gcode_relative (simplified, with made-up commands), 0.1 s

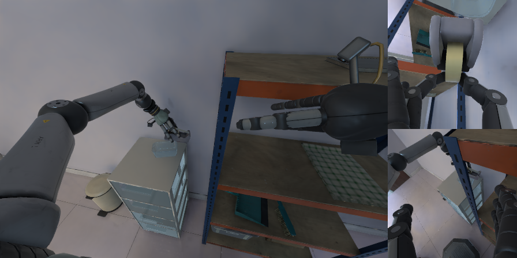R 394 -65 567, 42 76 -50, 76 -60 -27, 126, tips 0 -75 145, 23 74 147, 0 74 147, -23 74 147. L 718 277 236, 20 -57 -80, 94 33 0, 12, tips 0 16 144, 23 -89 140, 0 -14 146, -23 -80 145. Camera 141 21 719, 77 19 -61, 24 -97 0

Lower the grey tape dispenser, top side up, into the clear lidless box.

T2 G91 G1 X-1.4 Y19.1 Z-5.0 A1.3 B0.7 C0.4 S0.0
